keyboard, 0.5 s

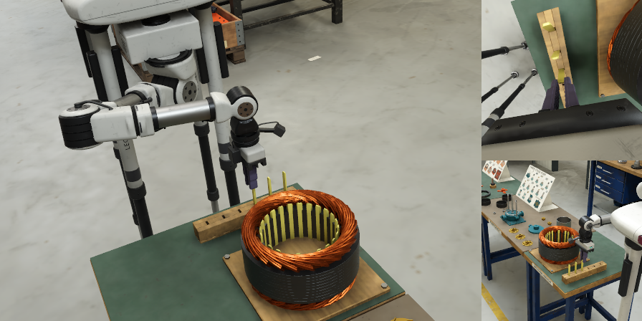R -61 810 1148, 0 100 0, 42 0 -91, 12. Base. Camera 1725, -6 54 84, 99 11 0

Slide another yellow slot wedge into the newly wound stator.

> r49 s1 x12
